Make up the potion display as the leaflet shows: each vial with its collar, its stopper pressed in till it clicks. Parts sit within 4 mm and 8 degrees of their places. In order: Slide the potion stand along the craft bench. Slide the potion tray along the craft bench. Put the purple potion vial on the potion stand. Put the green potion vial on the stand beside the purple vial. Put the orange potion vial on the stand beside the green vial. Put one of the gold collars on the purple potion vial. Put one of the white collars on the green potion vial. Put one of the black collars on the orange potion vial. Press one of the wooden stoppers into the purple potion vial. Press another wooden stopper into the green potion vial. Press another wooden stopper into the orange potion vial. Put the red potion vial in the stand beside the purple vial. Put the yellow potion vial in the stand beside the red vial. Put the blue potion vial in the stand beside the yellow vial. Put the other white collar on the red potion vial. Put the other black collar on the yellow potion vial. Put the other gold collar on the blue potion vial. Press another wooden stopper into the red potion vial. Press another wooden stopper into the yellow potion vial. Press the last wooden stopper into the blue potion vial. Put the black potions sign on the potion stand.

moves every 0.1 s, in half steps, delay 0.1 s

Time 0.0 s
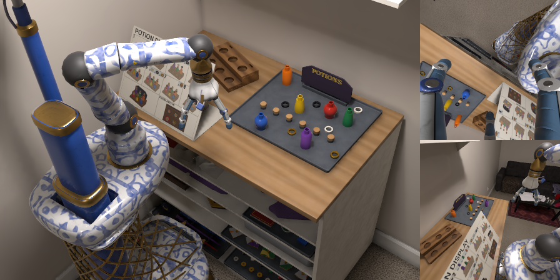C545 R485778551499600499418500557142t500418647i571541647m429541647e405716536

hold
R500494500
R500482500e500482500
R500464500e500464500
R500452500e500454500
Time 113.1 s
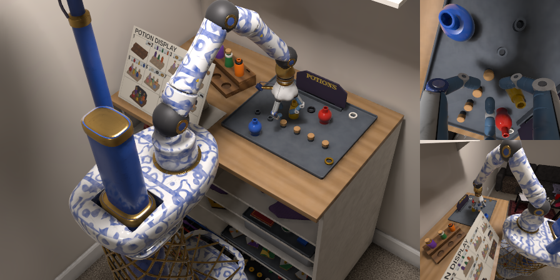C545 R551839610499600500565501576036t500474633i523513633m478513633e501715586

hold
R500500500
hold
R500502503
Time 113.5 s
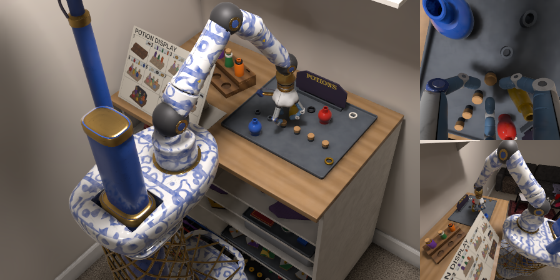C545 R551843609500600499565501576036t500474633i523513633m478513633e504717587

R498514503
R494526505501498498500
R495532504
R499530502
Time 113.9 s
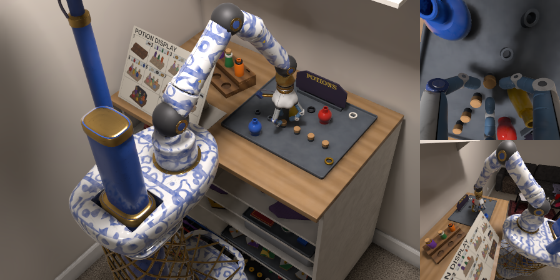C545 R550846610500600500565500576036t500474633i523513633m478513633e504718588

R500518500
R500506500
hold
hold
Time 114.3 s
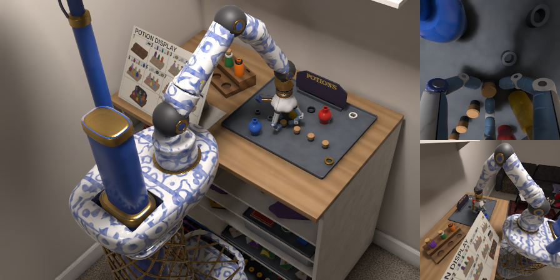C545 R550850610500600500565500576036t500474633i523513633m478513633e506721589

Rt500503500i497499500m502499500
Rt500506500i495498500m504498500
Ri495497500
Rt500504500i495497500m504497500
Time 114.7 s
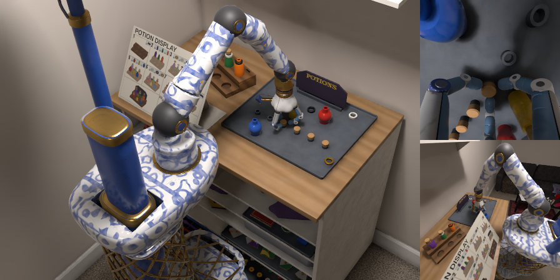C545 R550850610500600500565500576029t500478633i520512633m480512633e506721589

Rt500503500i495497500m504497500
Rt500498500i495497500m504497500
R500500500i495497500m502499500
Rt500503498i496498497m504498497
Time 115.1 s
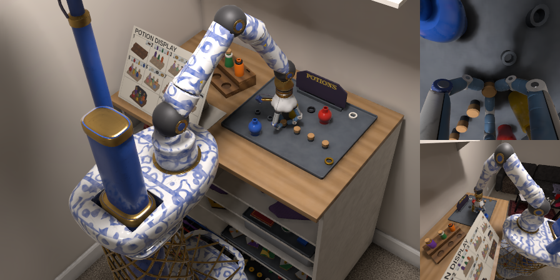C545 R550850610501600500565500576023t500479633i515509634m483509633e506721589

Rt500510495i489494491m511494492
Rt500515491i483491485m518491486
Rt500514491i483490485m519490485
Rm518490486
